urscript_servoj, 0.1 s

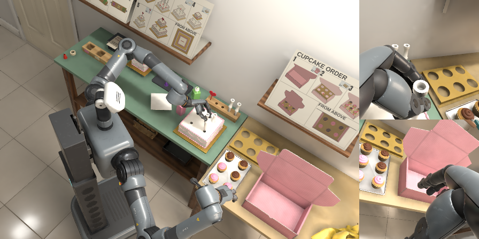R joints -20 68 71 104 -95 106 170, 329 -509 318, 0 0 -100, 100 0 0, 96, tips 17 -13 122, 29 106 123, 6 107 125, -18 107 121. L joints 101 57 -88 108 -127 45 -49, 582 -71 214, 22 -71 -67, -96 -30 0, 10, tips 17 -31 124, 24 -56 125, 6 -60 124, -14 -43 57. Torso joints 573. Base. Camera -193 -824 1632, 36 46 -81, 86 -50 10
servoj([-0.3420, 1.1852, 1.2382, 1.8124, -1.6544, 1.8527, 2.9642]) # right
rq_move(0) # right
set_thumb([0.017, -0.013, 0.122]) # right
set_index([0.029, 0.106, 0.123]) # right
set_middle([0.006, 0.107, 0.125]) # right
set_ring([-0.018, 0.107, 0.121]) # right
servoj([1.7572, 0.9894, -1.5296, 1.8895, -2.2108, 0.7769, -0.8523]) # left
rq_move(228) # left
set_thumb([0.017, -0.031, 0.124]) # left
set_index([0.024, -0.056, 0.125]) # left
set_middle([0.006, -0.060, 0.124]) # left
set_ring([-0.014, -0.043, 0.057]) # left
set_torso([0.573])
set_base([0.000, 0.000, 0.0000])

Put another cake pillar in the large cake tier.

servoj([1.7626, 0.9805, -1.5330, 1.8836, -2.2066, 0.7864, -0.8613]) # left
rq_move(255) # left
set_thumb([0.017, -0.038, 0.122]) # left
set_index([0.024, -0.053, 0.123]) # left
set_middle([0.006, -0.056, 0.123]) # left
set_ring([-0.013, -0.043, 0.057]) # left
set_base([0.000, 0.000, -0.0001])
